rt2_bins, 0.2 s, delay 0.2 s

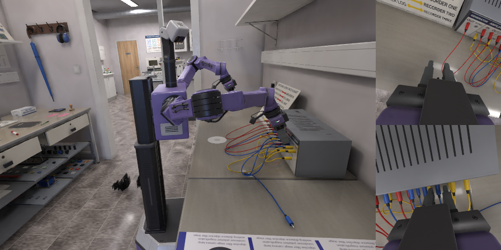R 541 -306 123, 42 -7 -91, -17 -99 0, 23. L 428 130 223, 43 1 -90, 0 -100 -1, 26. Base. Camera 126 -1136 486, 0 95 -31, 100 -2 -6

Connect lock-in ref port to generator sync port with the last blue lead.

0 114 98 133 128 128 100 191 128 128 128 128 128 128 184 128 128 128
